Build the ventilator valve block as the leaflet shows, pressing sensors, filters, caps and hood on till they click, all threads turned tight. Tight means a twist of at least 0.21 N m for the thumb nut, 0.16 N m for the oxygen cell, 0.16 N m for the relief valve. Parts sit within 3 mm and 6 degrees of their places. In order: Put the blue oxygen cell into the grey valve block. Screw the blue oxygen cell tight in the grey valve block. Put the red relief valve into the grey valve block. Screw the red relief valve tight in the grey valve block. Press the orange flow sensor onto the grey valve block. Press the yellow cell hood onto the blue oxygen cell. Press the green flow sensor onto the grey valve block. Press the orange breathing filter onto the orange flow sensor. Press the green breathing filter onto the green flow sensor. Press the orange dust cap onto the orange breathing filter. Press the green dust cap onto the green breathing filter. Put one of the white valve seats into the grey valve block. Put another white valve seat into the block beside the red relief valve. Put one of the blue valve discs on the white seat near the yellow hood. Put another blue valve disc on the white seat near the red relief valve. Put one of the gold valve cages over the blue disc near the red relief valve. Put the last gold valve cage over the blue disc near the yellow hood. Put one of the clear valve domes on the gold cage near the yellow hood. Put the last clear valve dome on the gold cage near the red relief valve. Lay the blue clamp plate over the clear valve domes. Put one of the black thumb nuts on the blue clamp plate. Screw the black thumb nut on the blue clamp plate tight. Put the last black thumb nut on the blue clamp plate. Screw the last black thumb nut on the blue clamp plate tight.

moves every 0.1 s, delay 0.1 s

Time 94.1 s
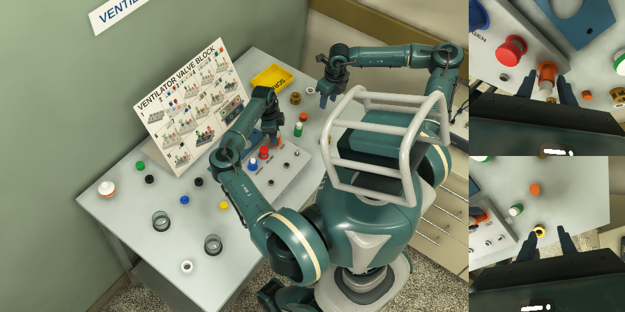C555 R581791509500600500575500566041e653722489 L537811488526596495516500599042e495753421

L498475500500500500507
L493470500
L485471495500498501500
L473479483500495502500
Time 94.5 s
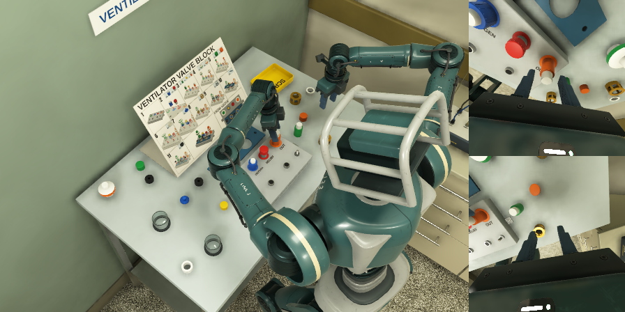C555 R581791510500600500575500566041e653722489 L534799487525597496515500599049e492747420

L464489471500493502500
L463498462500493503500
L466503458500493505500
L467507457500494506500
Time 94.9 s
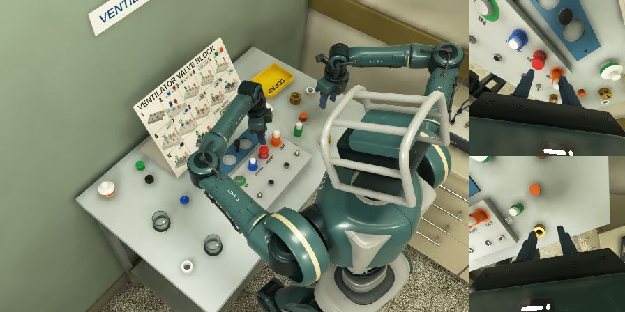C555 R581791509500600500575500566041e653722489 L521797475522598499507500600049e474745407

L466511458500496507500
L466513458500497507500
L467514457500497507500
L469513456499496507500
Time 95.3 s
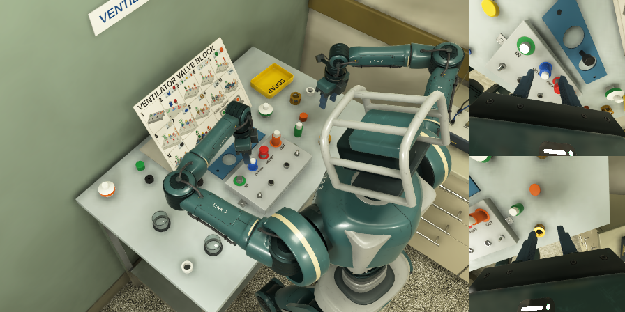C555 R581791509500600500575500566041e653722489 L506802455511599501500499600049e462746390

L471513456499496506500
L473513455499496506500
L477513458499496505500
L482514463499496504500
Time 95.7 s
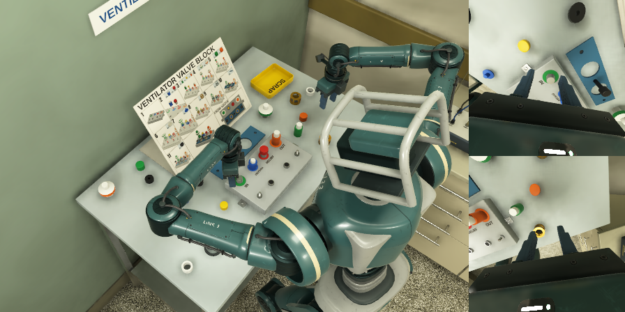C555 R581791509500600500575500566041e653722489 L494807437503600501494500600049e455746372

L488516470499496502500
L494517481500498501500e498503484
L498515491500499501500
L500508497
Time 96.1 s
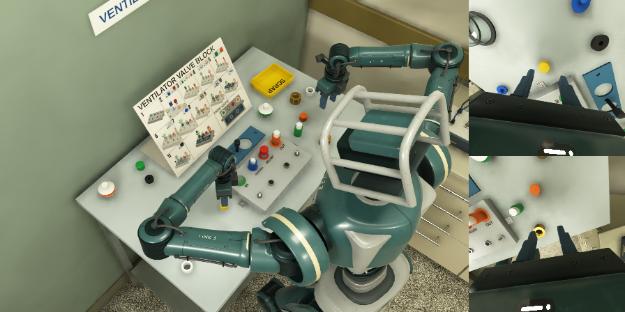C555 R581791509500600500575500566041e653723489 L491813428500600500490500600049e454748364

hold
hold
hold
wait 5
L500506499
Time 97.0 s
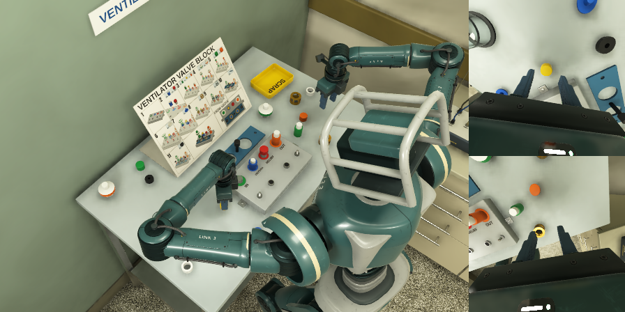C555 R581791509500600500575500566041e653722489 L491815428500600500490500599049e454748364

L500513499499500500500
L500517499
L500517500
L500516499
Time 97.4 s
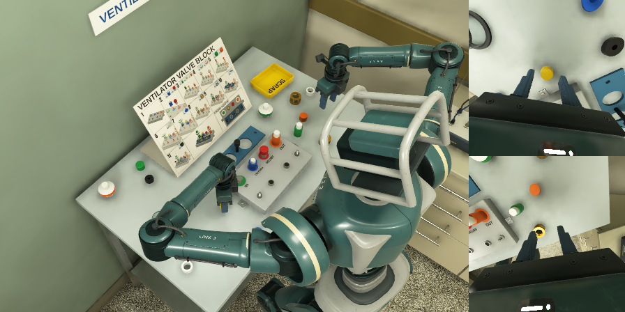C555 R581791509500600500575500566041e653722489 L491821428500600499490501599049e454751365

L500512500
L500507500
hold
L500500500
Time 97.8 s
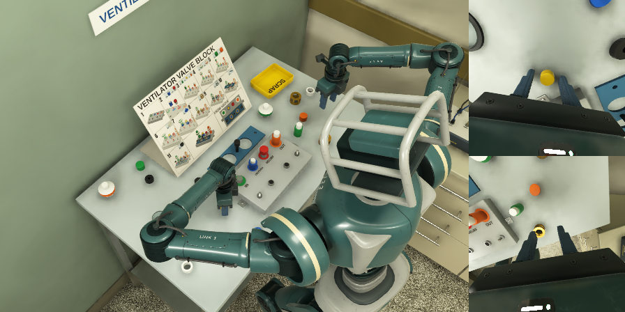C555 R581791509500600500575500566041e653723489 L491824427500600499490501599049e455752365

L500499500500500500466
hold
hold
hold
hold
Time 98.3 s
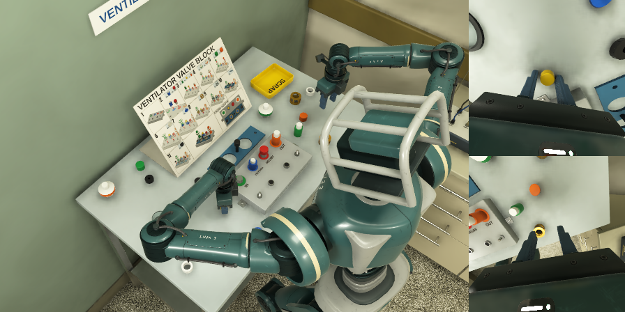C555 R581791509500600500575500566041e653723489 L491824427500600499490501599027e455752365

hold
hold
hold
L501491500
L502481501
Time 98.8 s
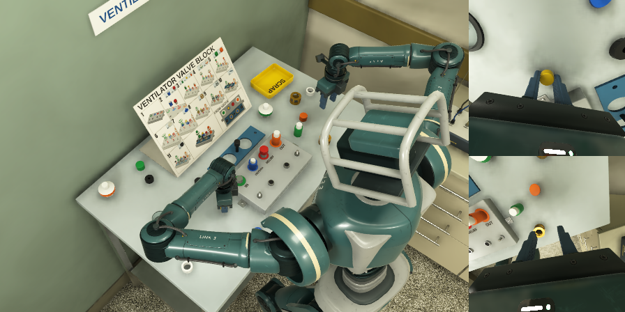C555 R581791509500600500575500566041e653723489 L491824427500600499490501599026e454752365

L506471504
L510467507500498500500
L517468517500495500500
L523473527500491500500e507487535
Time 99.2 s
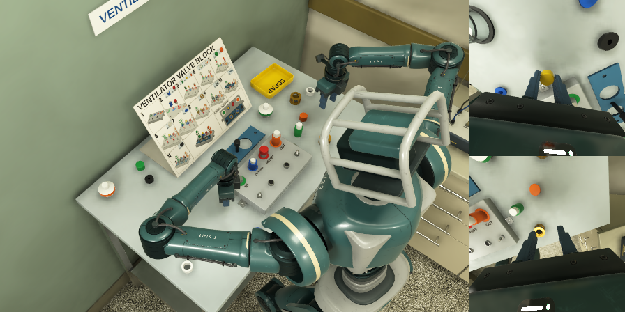C555 R581791509500600500575500566041e653723489 L495810431500600500487500599026e455747369

L527478536501488500500
L528482540501487499500
L527485541501489498500
L524487541501492499500
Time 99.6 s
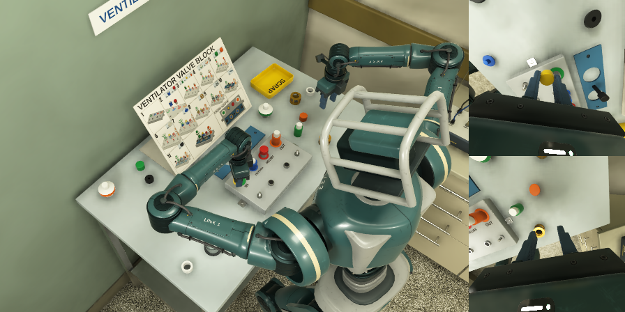C555 R581791509500600500575500566041e653723489 L506802447501600500470500595026e461744387

L521491536500495500500
L518495531500497501500
L514501523
L510504515501499500500
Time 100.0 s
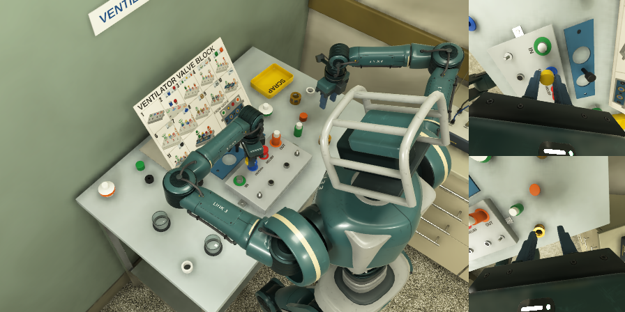C555 R581791510500600500575500566041e653723489 L514799460500600500465500594026e469743400

L505505507
L501502503
hold
hold
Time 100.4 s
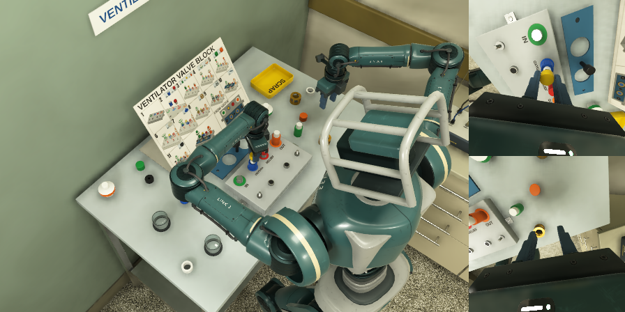C555 R581791509500600500575500566041e653723489 L515801462500600501464500593026e470744402

hold
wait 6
L500501500499500501500
L500503500
L500504500499500500500
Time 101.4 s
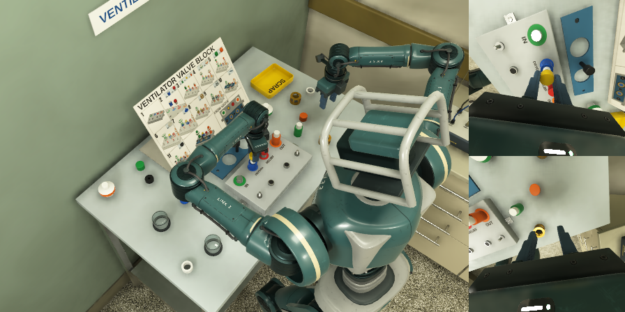C555 R581791509500600500575500566041e653723489 L515801462500600500465500594026e471744402

L500505499499500500500
L500506499499500500500
L500506500
L501505500
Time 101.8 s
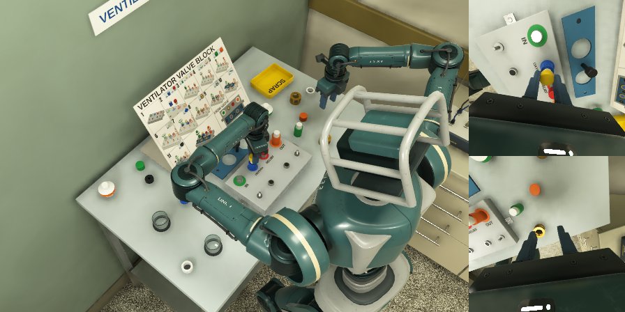C555 R581791509500600500575500566041e653723489 L515803461500600499464501593026e471745403

L501505500
L500506500
L500506500
L500505500
